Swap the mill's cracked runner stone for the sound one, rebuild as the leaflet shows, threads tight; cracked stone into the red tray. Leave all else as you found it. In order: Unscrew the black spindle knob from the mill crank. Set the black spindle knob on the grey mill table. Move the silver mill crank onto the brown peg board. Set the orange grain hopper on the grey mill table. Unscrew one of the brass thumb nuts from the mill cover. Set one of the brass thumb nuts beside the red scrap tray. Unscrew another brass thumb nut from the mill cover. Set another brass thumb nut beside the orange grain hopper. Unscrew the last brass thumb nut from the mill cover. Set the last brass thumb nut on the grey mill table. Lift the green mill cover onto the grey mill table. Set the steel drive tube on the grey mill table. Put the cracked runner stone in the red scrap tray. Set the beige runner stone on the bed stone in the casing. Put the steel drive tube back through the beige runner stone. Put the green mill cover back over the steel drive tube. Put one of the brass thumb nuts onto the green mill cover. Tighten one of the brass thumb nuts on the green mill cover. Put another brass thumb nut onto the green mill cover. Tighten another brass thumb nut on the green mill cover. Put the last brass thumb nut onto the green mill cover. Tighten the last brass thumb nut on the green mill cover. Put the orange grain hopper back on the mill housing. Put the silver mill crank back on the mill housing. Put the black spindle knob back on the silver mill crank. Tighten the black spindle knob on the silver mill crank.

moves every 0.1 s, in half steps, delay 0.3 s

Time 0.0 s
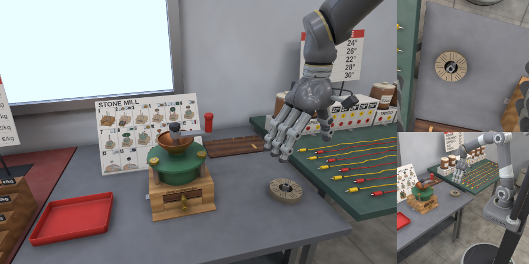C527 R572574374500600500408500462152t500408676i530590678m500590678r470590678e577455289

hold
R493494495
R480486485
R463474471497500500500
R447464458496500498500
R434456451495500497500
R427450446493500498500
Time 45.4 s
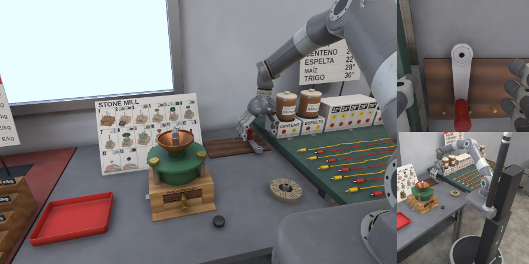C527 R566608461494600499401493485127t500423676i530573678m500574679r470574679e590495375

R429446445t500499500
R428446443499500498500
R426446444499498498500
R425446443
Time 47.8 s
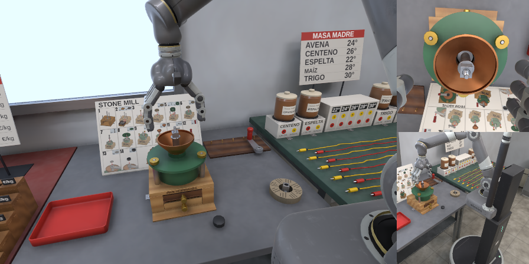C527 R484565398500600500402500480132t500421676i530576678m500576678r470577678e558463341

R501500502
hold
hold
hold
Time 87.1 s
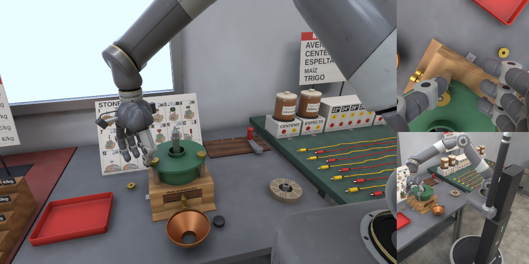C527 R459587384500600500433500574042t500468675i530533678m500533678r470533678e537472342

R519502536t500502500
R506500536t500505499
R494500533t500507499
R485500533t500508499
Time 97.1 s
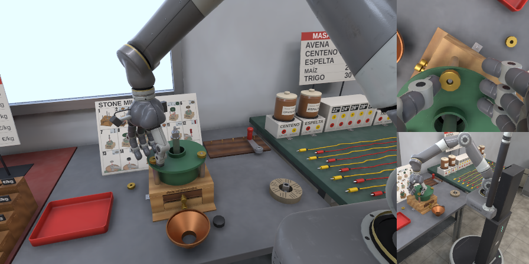C527 R467588389500600500433500575051t500459677i530533678m500533678r470533678e540471343

R522498477501518502500t500506499
R511498463504532502500t500501500
R491498458504538502500t500499500
R481496464504536502500
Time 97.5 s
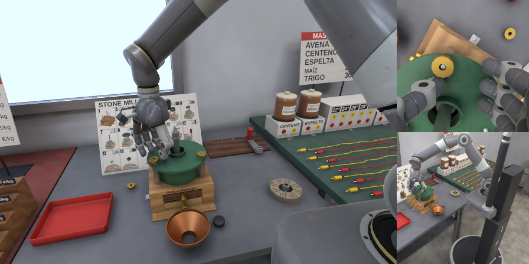C527 R470588391500600500435500576043t500466675i530533678m500533678r470533678e542469342

R486498480503522500500
R496498495
hold
hold
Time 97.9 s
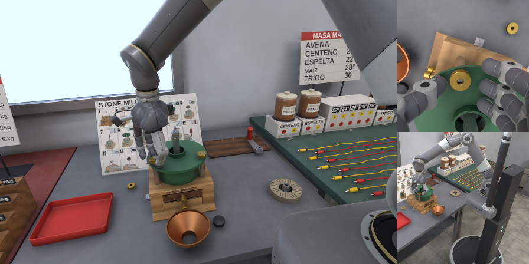C527 R468587383499600503457497590043t500466675i530533678m500533678r470533678e540466336

Rt500503500i500497500m500497500r500497500
Rt500511500i500489500m500489500r500489500
Ri500489500m500489500
Rt500511500i500489500m500489500r500489500
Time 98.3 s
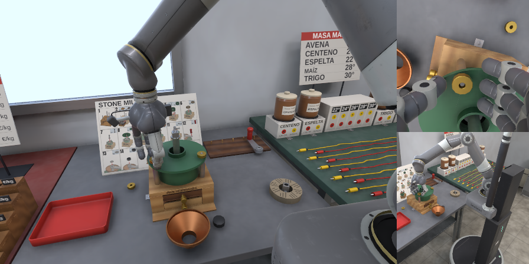C527 R468587383499600503458496591044t500466675i530533678m500533678r470533678e540466336

Rt500501500i500501500m500500499r500501500
Rt500502499i500501500m500500499r500501500
Rt500505497i500501499m500499498r500501499
Rt500505498m500498500
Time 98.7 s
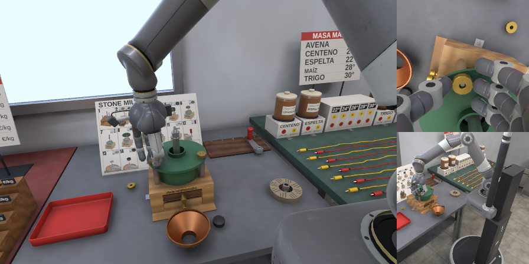C527 R468587383499600503458497591025t500475676i530521678m500523678r470521678e540466336

Rt500507498i500497499m500497500r500497499
Rm500496500
hold
R498498501500494500500
R498498501500456500500i500499500
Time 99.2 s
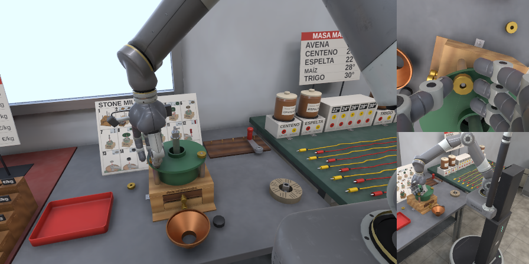C527 R468587383499600503458497591025t500475675i530521677m500524678r470521677e540466336

R500500503500416500500m500496499r500499500e523506525
R501498502498400501500
R501498502498398501500
R498500501500400500500
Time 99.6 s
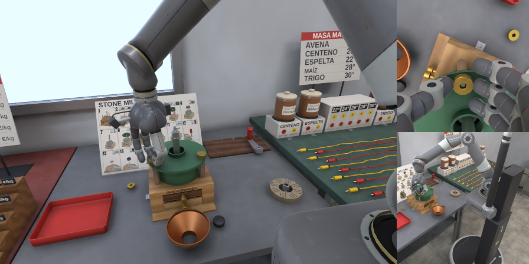C527 R468587383498600503431497573025t500475675i530520677m500524678r470521677e542467338

R498498501500400500500m500495498
R500490500500422500500m500494498
R500474500500464500500
R498464491500488500500
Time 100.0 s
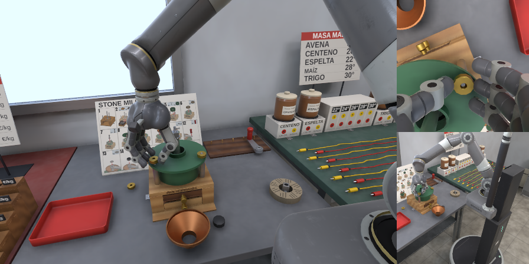C527 R468587383497600500400497504025t500476675i530520677m500524678r470520677e547469344

R496464480500492500500
R496478470500488500500
R494494461500484500500t500505499
R492514452500478500500
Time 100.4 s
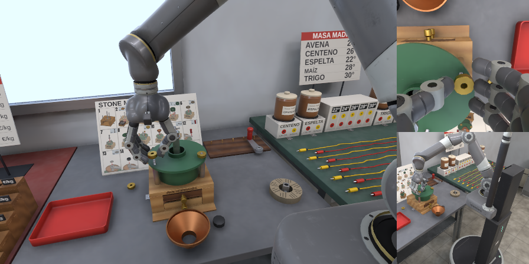C527 R467580381496600500401496485025t500476675i530520677m500524678r470520677e549467342

R489532439500472500500
R488552435500472500500
R488572438500474500500
R490588446500476500500
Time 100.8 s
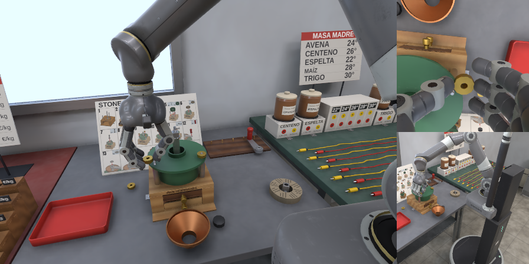C527 R466583370496600499405496468025t500477675i530520677m500524678r470520677e549465340

R492594455500478500500
R494598458500480500500
R494598461501482502500
R495594465500486503500
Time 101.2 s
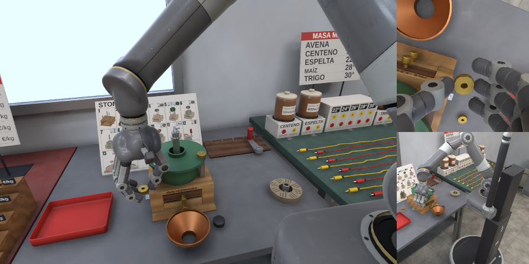C527 R464599359497600499412497453025t500477675i530520677m500525678r470520677e544469342

R496582473500488503500
R499564483
R499542493501496502500
R500522500t500502499m500496499
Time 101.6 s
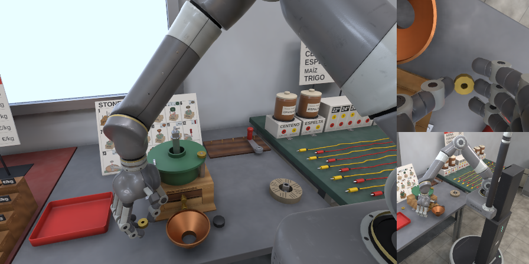C527 R462622351497600498419496441025t500477675i530520677m500525678r470520677e531480348

R501508502500500500500t500501500m500499500
Rt500498500i500502500m500501500r500502500
Rt500496500i500503500m500502500r500503500
Rt500495500i500505500m500503499r500505500
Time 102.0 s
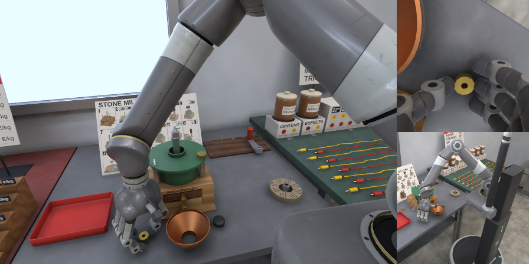C527 R462628350497600499420496440025t500477675i530520677m500525678r470520677e528483349

Rt500489501i500509501m500508500r500509501
Rt500488501i500509501m500506500r500509501
Rt500487501i500507501m500503500r500507501
Rt500489501r500504501
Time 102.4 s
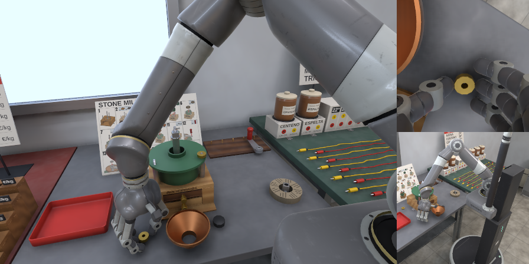C527 R462628350497600498420496440032t500474675i530525677m500529678r470525677e528483349

Rt500491501i500502500
hold
Ri500501500r500501500
Rt500497501
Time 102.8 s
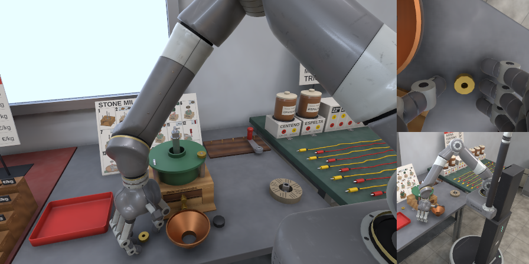C527 R462628350497600499420496440046t500464675i530531678m500532678r470531678e528483349

hold
Rt500498502
R500492500t500499502
R500474500t500500501
R505448503500510500500t500503500
R513422513500528500500t500504499
R522404521500548500500
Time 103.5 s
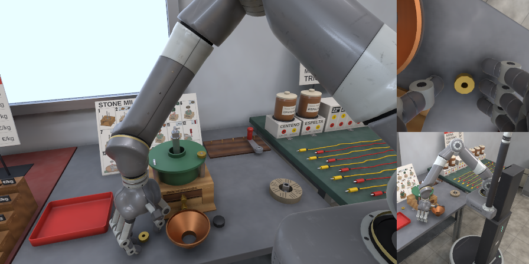C527 R462627350497600499420497440049t500461677i530532678m500532678r470532678e529482348

R530400527500568500500
R535400533499580498500
R535400536499586498500
R537402539499590498500t500501500
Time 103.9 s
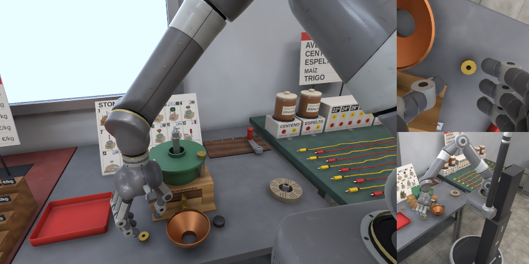C527 R465609353496600500407496464045t500464676i530532678m500532678r470532678e540469340

R540408540497596497500
R544418541497600497500
R544432544499604498500
R544442544499604498500
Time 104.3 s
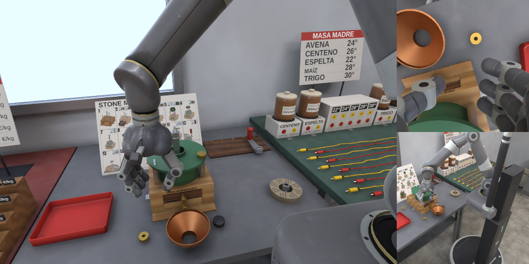C527 R472590360497600502402496521045t500464676i530532678m500532678r470532678e548461331

R544444544499604498500
R544446544497602500500
R544450541497596500500
R536462535499582498500
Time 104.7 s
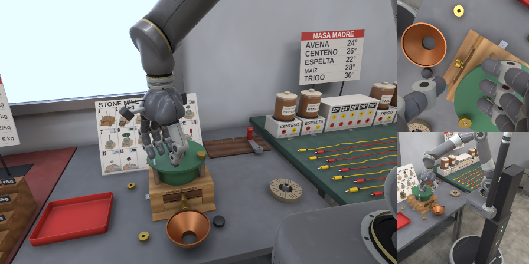C527 R482574370499600502446497584044t500465676i530532678m500532678r470532678e555455321

R526480525499562498500
R523502525499556498500
R530524530500566500500
R535542533500580500500
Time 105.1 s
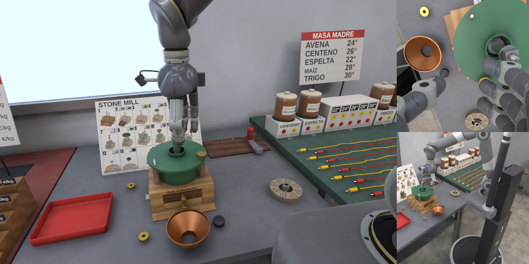C527 R491563378500600501515499599044t500465676i530532678m500532678r470532678e558453318

R539550535500588500500
R535546533500580500500
R526534525500560500500
R515518516501536502500
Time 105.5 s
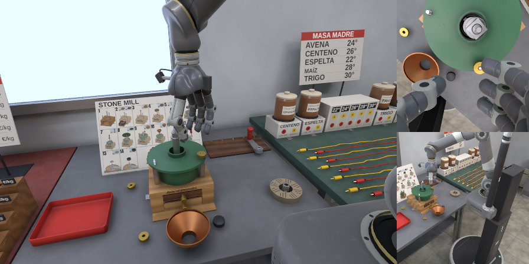C527 R499569386500600500569500572044t500465676i530532678m500532678r470532678e557455321

R507506505
hold
hold
R500500500
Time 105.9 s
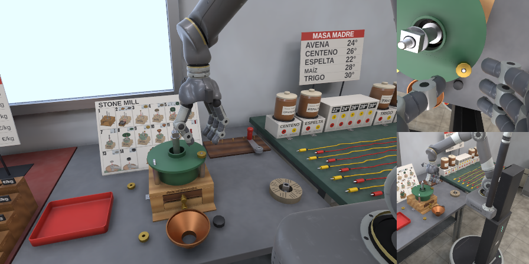C527 R504575391500600500592500540044t500465676i530532678m500532678r470532678e556456324

R500508500
R500518500
R500532500
R500546500
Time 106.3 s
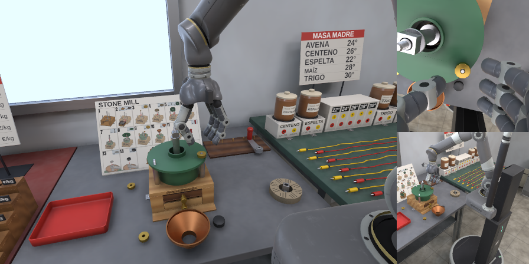C527 R503576391500600500591500541044t500465676i530532678m500532678r470532678e556456324

R502548499e492510525
R500538500
R501522502t500509500i500492500m500492500r500491500
R500510497t500512500i500489500m500488500r500488500
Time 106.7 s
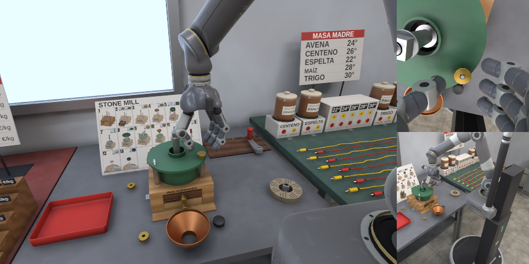C527 R503584390500600500591500541044t500465676i530532678m500532678r470532678e554458328

Rt500512500i500489500m500489500r500489500
Rt500510497i500495499m500495499r500495499
Rt500522491i500489497m500489496r500489496
Rt500530485i500486495m500484494r500485494
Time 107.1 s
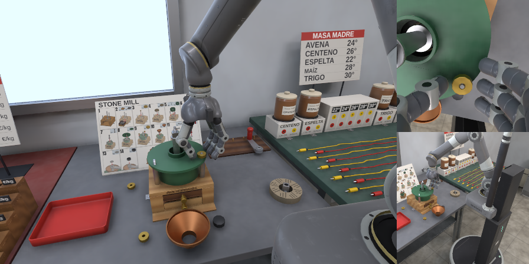C527 R503588390500600500591500541033t500471676i530527678m500527678r470526678e553459330

R501498502500478500500t500526488i500489496r500488496
R505498503500436500500t500523490i500494498m500482494
R507500505500406500500t500515495i500500501r500500501
R506502508502396499500t500511497i500503502m500484496r500503502
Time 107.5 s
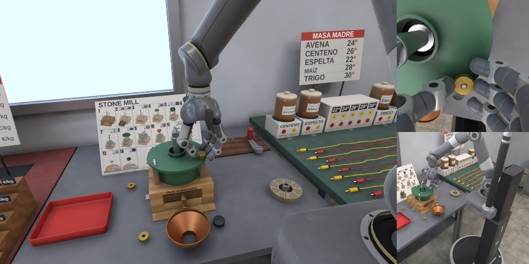C527 R503588390500600500590500543021t500480674i530512674m500524678r470511674e553459330

R506500508502394499500t500507498i500505502m500487496r500505502
R504502507500394500500t500506498i500505502m500489497r500505502
R502504506500408500500t500504499i500502501m500493498r500502501
R502502506500448500500t500502500i500498500m500499500r500498500
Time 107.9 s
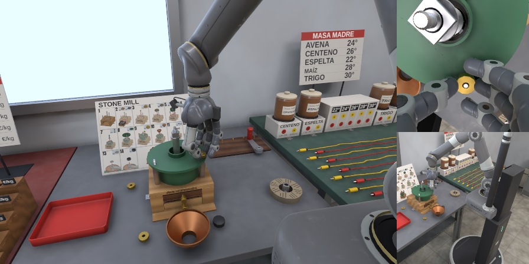C527 R503588389500600500542500591021t500481674i530511675m500525679r470510674e556459332

Rt500500499i500498499m500502500r500498499
Rt500499499i500500499m500503500r500500499
Rt500498499i500503499m500504500r500503499
Rt500496500i500508500m500506500r500508500
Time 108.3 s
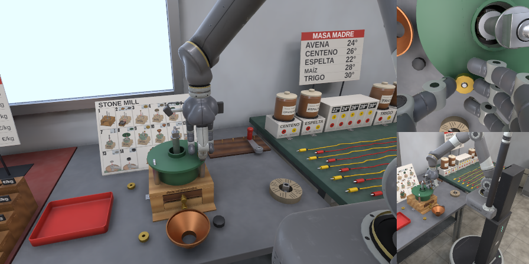C527 R503587390500600499490501600022t500479675i530513676m500525679r470512676e558459333

Rt500488501i500516502m500509499r500517502
Rt500486501i500515503m500505499r500516503
Rt500488501i500512502m500502499r500513502
R500500500t500496501r500507502
